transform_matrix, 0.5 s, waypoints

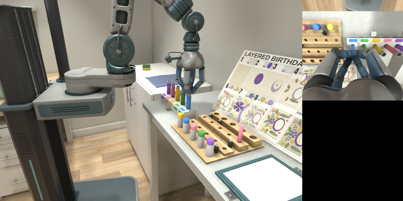R 492 -50 129, 0 0 -100, 52 86 0, 6, tips 0 -12 157, 12 0 157, 0 14 157, -13 0 157. Base. Camera 255 -813 406, 9 92 -38, 99 -11 -3
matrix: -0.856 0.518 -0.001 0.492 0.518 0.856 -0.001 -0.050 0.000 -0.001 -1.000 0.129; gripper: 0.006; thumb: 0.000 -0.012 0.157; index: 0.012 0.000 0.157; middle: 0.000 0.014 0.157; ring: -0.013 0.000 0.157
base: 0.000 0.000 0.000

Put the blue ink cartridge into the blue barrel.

matrix: -0.855 0.518 0.002 0.492 0.518 0.855 -0.001 -0.049 -0.002 0.000 -1.000 0.127; gripper: 0.000; thumb: 0.000 -0.011 0.156; index: 0.011 0.000 0.156; middle: 0.000 0.012 0.156; ring: -0.012 0.000 0.156
